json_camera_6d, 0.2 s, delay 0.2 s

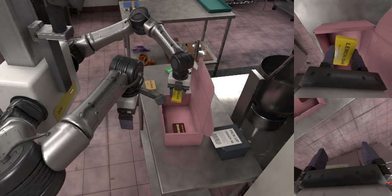R -55 51 680, 0 72 69, -14 68 -72, 94. L 142 -19 963, -1 75 67, 98 15 -16, 45. Base. Camera 778, 0 -73 -69
{"right": {"position": [-0.055, 0.051, 0.680], "rotation": [0.991, 0.093, -0.099, -0.136, 0.682, -0.718], "gripper": 0.094}, "left": {"position": [0.142, -0.019, 0.963], "rotation": [0.219, -0.647, 0.730, 0.976, 0.155, -0.155], "gripper": 0.045}, "base": [0.000, 0.000, 0.000]}

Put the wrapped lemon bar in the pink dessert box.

{"right": {"position": [-0.055, 0.050, 0.679], "rotation": [0.991, 0.093, -0.099, -0.136, 0.683, -0.718], "gripper": 0.094}, "left": {"position": [0.144, 0.002, 0.947], "rotation": [-0.046, -0.662, 0.748, 0.999, -0.026, 0.038], "gripper": 0.043}, "base": [0.000, 0.000, 0.000]}
